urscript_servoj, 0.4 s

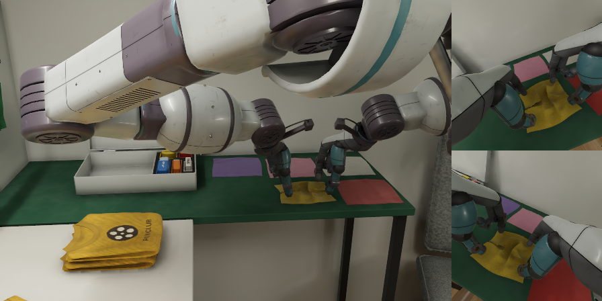R joints 51 66 -72 132 11 -64 100, 510 -211 32, 8 25 -96, 96 -27 1, 35, tips 21 20 153, 21 96 155, 8 54 93. L joints 82 33 -100 116 25 -55 86, 545 -109 32, -10 -26 -96, -93 37 -1, 36, tips 21 -19 153, 22 -97 155, 9 -54 93. Torso joints 516. Base. Camera -345 500 519, 84 -41 -35, -44 -90 -1
servoj([0.8838, 1.1566, -1.2487, 2.3036, 0.1963, -1.1185, 1.7393]) # right
rq_move(180) # right
set_thumb([0.021, 0.020, 0.153]) # right
set_index([0.021, 0.096, 0.155]) # right
set_middle([0.008, 0.054, 0.093]) # right
servoj([1.4295, 0.5701, -1.7370, 2.0223, 0.4340, -0.9527, 1.4953]) # left
rq_move(178) # left
set_thumb([0.021, -0.019, 0.153]) # left
set_index([0.022, -0.097, 0.155]) # left
set_middle([0.009, -0.054, 0.093]) # left
set_torso([0.516])
set_base([0.000, 0.000, 0.0000])

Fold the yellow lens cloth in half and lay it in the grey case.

servoj([0.8806, 1.1547, -1.2491, 2.2984, 0.1925, -1.1141, 1.7394]) # right
rq_move(179) # right
set_thumb([0.021, 0.019, 0.153]) # right
servoj([1.4235, 0.5692, -1.7343, 2.0182, 0.4365, -0.9523, 1.4994]) # left
rq_move(179) # left
set_thumb([0.021, -0.020, 0.153]) # left
set_index([0.022, -0.096, 0.155]) # left
set_middle([0.009, -0.054, 0.092]) # left
